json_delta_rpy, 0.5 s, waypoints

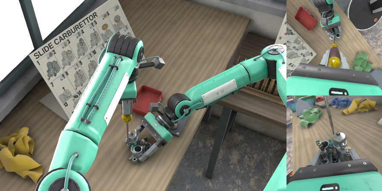R 561 -59 20, 26 85 -46, 96 -29 -1, 75. L 576 -42 260, 3 3 -100, -71 71 0, 31. Base. Camera 139 433 1053, 40 -51 -76, -79 -61 -1

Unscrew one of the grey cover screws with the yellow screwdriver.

{"right": {"position": {"x": 0.1, "y": -0.1, "z": -0.1}, "rotation": {"roll": -0.1, "pitch": -0.2, "yaw": 0.0}, "grip": 0.59}, "left": {"position": {"x": 0.2, "y": 0.1, "z": -1.9}, "rotation": {"roll": 0.0, "pitch": 0.3, "yaw": -59.9}, "grip": 0.00}, "base": {"forward": -0.1, "left": 0.2, "turn_left": 0.0}}
